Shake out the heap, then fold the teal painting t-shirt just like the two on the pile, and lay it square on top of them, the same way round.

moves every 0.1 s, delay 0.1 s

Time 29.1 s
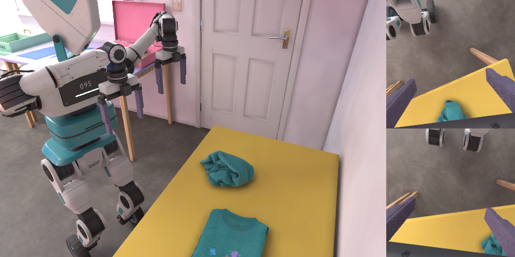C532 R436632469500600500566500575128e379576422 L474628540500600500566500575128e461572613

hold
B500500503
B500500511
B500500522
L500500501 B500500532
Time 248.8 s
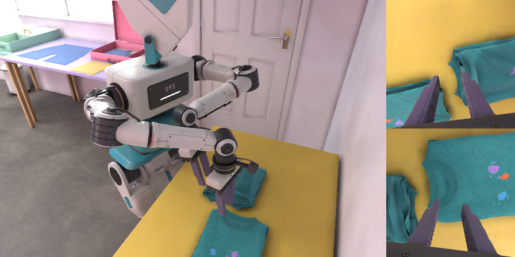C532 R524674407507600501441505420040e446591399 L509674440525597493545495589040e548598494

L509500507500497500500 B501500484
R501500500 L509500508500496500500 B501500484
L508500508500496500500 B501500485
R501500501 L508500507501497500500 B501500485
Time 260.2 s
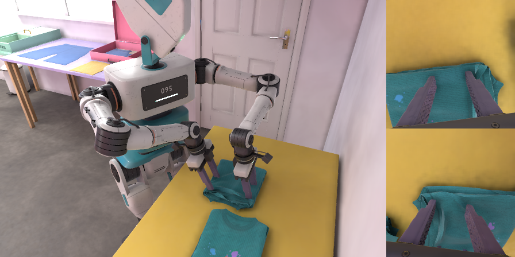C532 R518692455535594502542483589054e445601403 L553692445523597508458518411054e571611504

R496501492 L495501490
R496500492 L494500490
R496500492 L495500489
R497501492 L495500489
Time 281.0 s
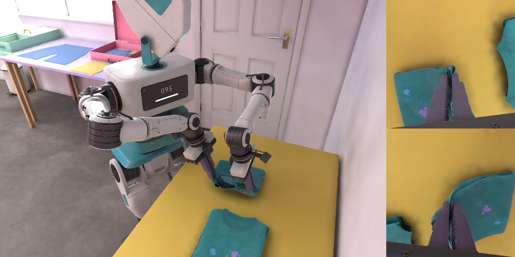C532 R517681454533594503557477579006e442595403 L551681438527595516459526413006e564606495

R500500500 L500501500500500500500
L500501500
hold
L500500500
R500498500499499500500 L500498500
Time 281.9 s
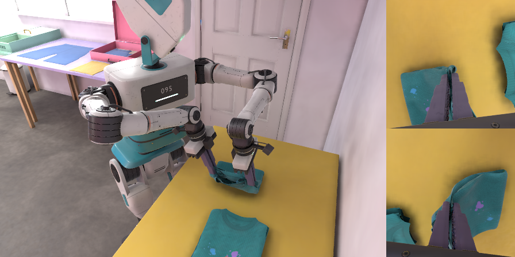C532 R518675455533594501554480582006e443592404 L552675439525596512458522412006e566604498

R502481502496497500500 L503482503497500502500
R502482502496497500500 L503482503496500501500
R502483502496497500500 L502482502496500501500
R503483501496497499500 L502483501497500502500
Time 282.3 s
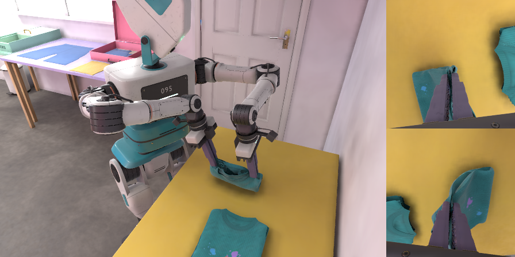C532 R519667456534594497551485585006e444586406 L553667441523597506458516411006e570600504

R502483500496497500500 L502484501497500502500
R501484500496497500500 L502484500496500502500
R501484499496498500500 L502484499496500502500
R501485499496498501500e502486508 L501485498496500502500
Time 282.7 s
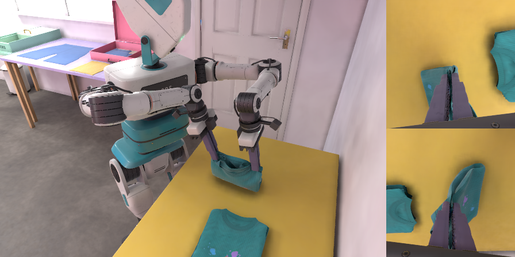C532 R520660456535594492547490588006e445582409 L554660441520598501458510410006e572597508

R501485498496499501500 L501486498497500501500
R501486498496499501500 L501486499497500501500
R501486498496498501500 L501486498496500501500
R501487498495498501500 L502486498496500501500
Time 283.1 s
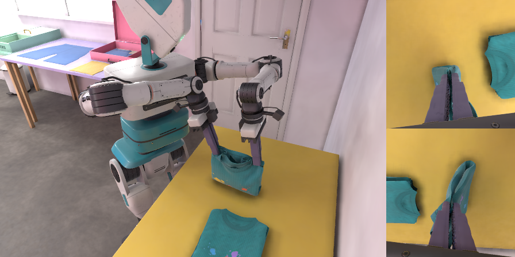C532 R520653455533593487545496589006e445576412 L554653440518598496457504410006e573595511

R501487499495499501500 L502487499496500502500
R501487498496499502500 L501487499496500502500
R501488497496499502500 L501488498496500501500
R501489498496499501500 L501489498496500501500
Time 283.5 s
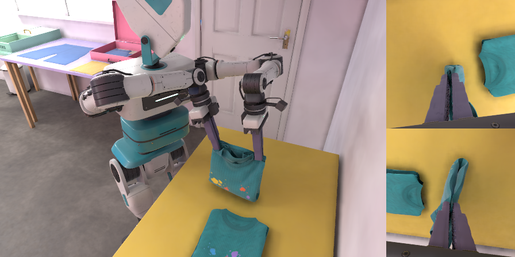C532 R521647455532593482544503590006e446572414 L555647440516598490457497410006e574593514

R501489498496499501500 L501489498497500501500
R501489497497499501500 L501489497497500502500
R500490495497500501500 L501490496497500502500
R500490495497500502500 L500491496497500501500
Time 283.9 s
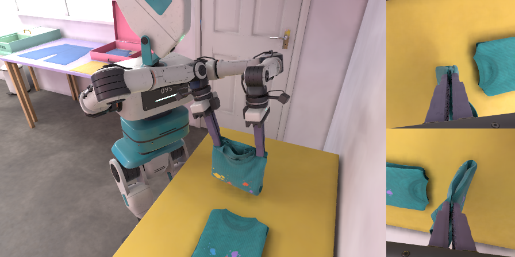C532 R521643453531592477543508590006e447570417 L555643438514598485457492410006e575592516

R500490495497500502500 L499490495497500501500
R499491494497500501500 L499490494497500501500
R499492493497500501500 L499491493497500501500
R499492493497500502500 L499492493497500502500
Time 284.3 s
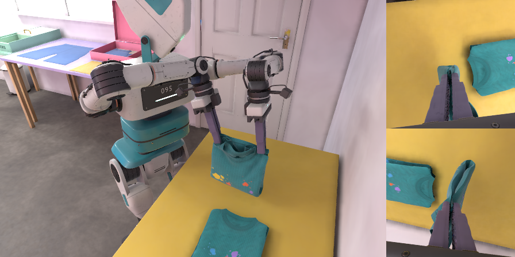C532 R521638450528592473543513590006e446567418 L555638436512597480457487410006e575591517

R499492493497500502500 L499493493497500502500
R499493493497500501500 L499494493497500501500
R499496496 L499496496
R499499499499500500500
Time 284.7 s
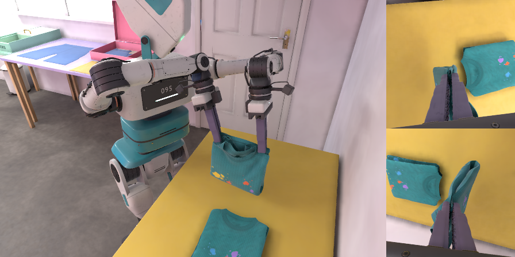C532 R520635448527591470542517589006e446566419 L555636433510597477458483411006e575590516

R500500500
hold
hold
hold
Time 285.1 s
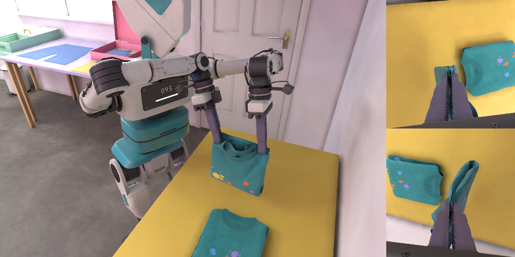C532 R520635448527591469542517589006e446566419 L555635433510597476458483411006e575590516

hold
hold
hold
hold
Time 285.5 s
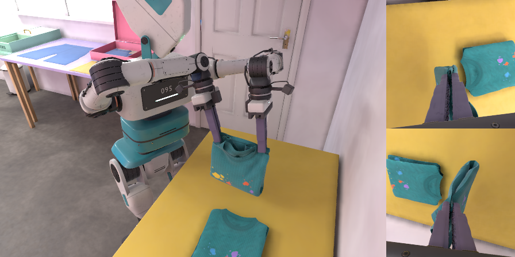C532 R520635448527591469542517589006e446566419 L555635433510597476458483411006e575590516

hold
R499500497 L500500497
R498500493499499501500 L499500493499500501500
R498500491498499501500 L497500491498499501500
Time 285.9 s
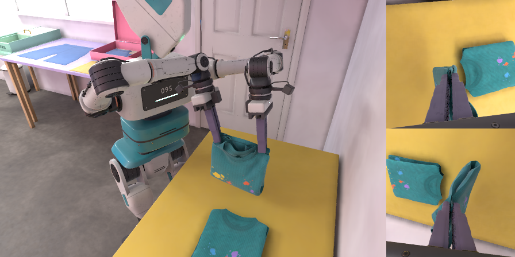C532 R520635447527591469542518589006e446566419 L555636432510597476458483411006e574590516

R498500490 L497500490497499500500
R497500488497500501500 L497500489497500500500
R496501487497500501500 L497501487498500501500
R496501486497499501500 L497501486498499501500
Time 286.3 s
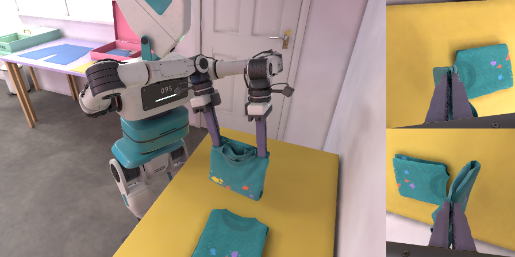C532 R519636442526591466541521589006e444566418 L553636428509596473459479411006e574591514

R496500485497499501500 L497500486497499501500
R495500484497499501500 L496500485496499501500
R495501483496499501500e491498497 L496500483496500501500
R495501482496500501500 L496501482497500500500
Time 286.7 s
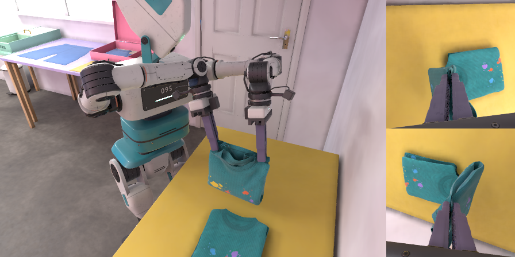C532 R517636435525589463540525588006e441567415 L552636421508595469460475412006e572591510

R496500481496500501500 L496501482496499500500
R495500480496499501500 L495501481496499501500
R495501480496499501500 L495500481496499501500
R495501480496499501500 L494500480496499501500
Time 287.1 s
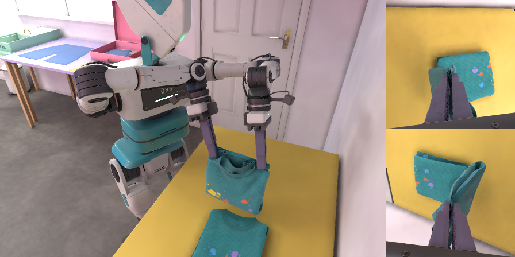C532 R515636427525587458539531587006e437567414 L550636413508593464461470413006e570592506

R494501479496499501500 L495501480495499501500
R494500479496499501500 L495501479495499501500
R494500478496500502500 L495501479496499501500
R494501478495500502500 L495501479496499501500
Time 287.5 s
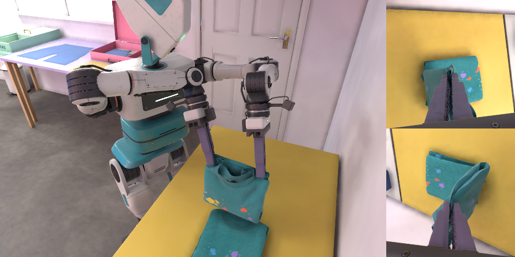C532 R513636417524585454537536586006e433568411 L548637403507591459463464414006e567593501

R495501478495499501500 L495500479495499501500
R495501478496499501500 L495500479495499501500
R494500478496499501500 L494500478495499501500
R494500478496499501500 L495501478495499501500
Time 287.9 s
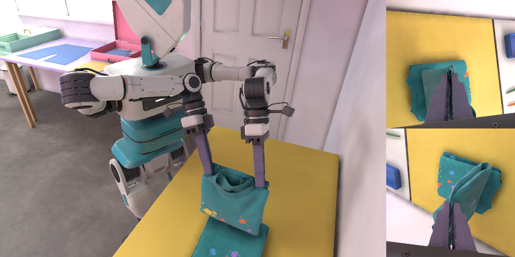C532 R511637407523583449536542583006e430569409 L545637394506588453465458416006e563594496

R494501478495499502500 L495501479496499501500
R495501479495499502500 L495501480496500501500
R495501479496500501500e492500498 L495500480495500501500
R495500479496500501500e491500498 L495500480495499501500
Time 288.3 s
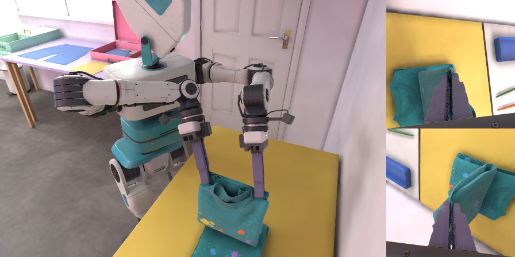C532 R508638398522580444533548581006e426570407 L543638385505585448466452419006e559596491

R495500480496499501500e491501498 L495500480496499501500
R495500480496499501500 L496501481496499501500
R495500481496499501500 L496501482496499501500
R495500483496499501500 L496500483496499501500
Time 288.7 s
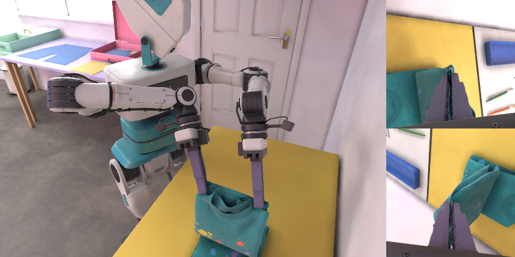C532 R506638388521577439532553579006e422571406 L541638376504582443468447421006e554598487

R495501483497500501500 L496500483496499500500
R496501483497500501500 L496500484496499500500
R496501485497499501500 L496500485497499501500
R496500486497499501500 L497500486497500501500
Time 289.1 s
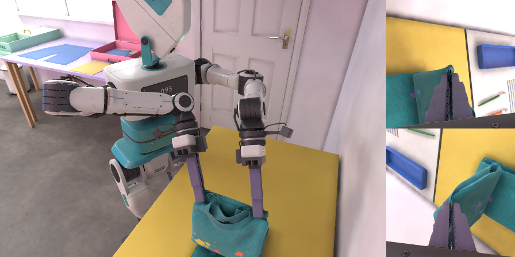C532 R504638381521574436530557576006e420572405 L539638369505579439470443424006e550599483

R496500487497500501500 L496501487497500500500
R497500488497500501500 L497501488497499500500
R498500490498499500500 L498500490
R498500491498499500500 L498500491498500501500
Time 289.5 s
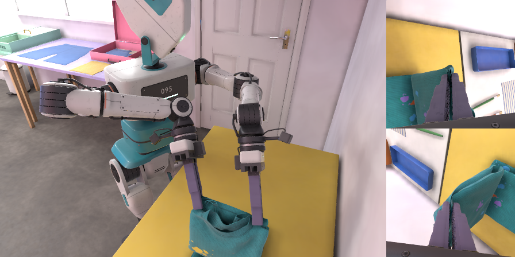C532 R503638375520572434529560574006e418573404 L538639363504577436471440425006e545600480

R497500493 L498500492498500501500
R499500496 L499500496
hold
R500500500
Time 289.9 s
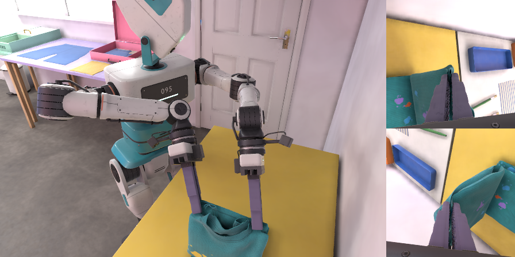C532 R502638373521571433529561574006e416574404 L537639361504576435471439426006e542600478

hold
hold
hold
hold
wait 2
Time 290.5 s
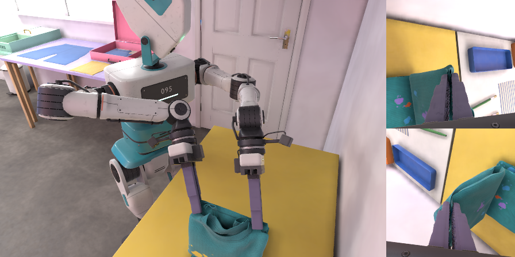C532 R502638373521571433529561574006e416574404 L537639361504576435471439426006e542600478

hold
hold
R499500498499500501500 L499500497499500500500
R498500496498500501500 L498500494498500500500
R498500495498501501500 L497500493498500500500
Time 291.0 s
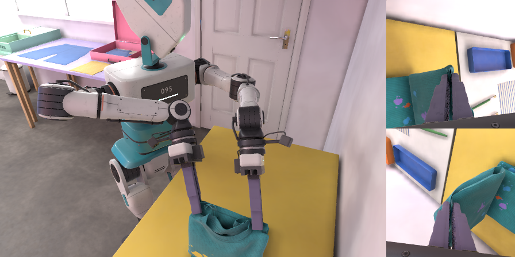C532 R502638372520571432528562573006e416574404 L537639360504576435471438427006e542600478

R498500495498501501500 L497500493498500500500
R499500495498500501500 L497501493498500501500
R498501496498500501500 L498501494498500501500
R498501496498501500500 L498501494498500500500
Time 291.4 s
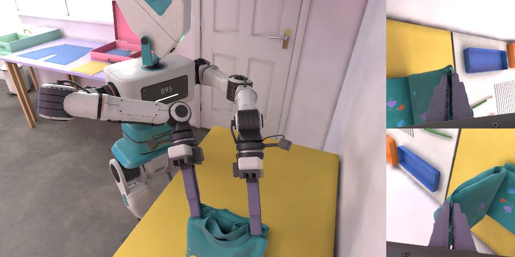C532 R501639370519569430528565571006e417574404 L536639357503574432472436429006e539601476

R498501496498501500500 L498501495498500500500
R498502497498500501500 L498501495497500500500
R499502497498500501500 L499501496
R500502497 L499503497
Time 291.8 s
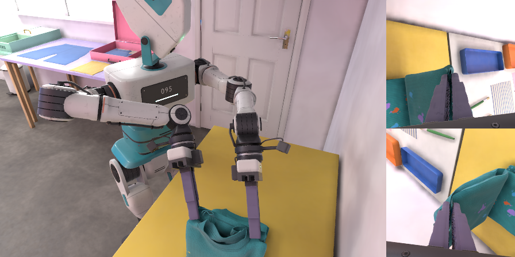C532 R501639368518567428528566569006e417575404 L535639355503571430472434431006e538602476

R499502497 L498503497
R498504498 L499504497
R499505498 L499505497
R499506498 L499505497
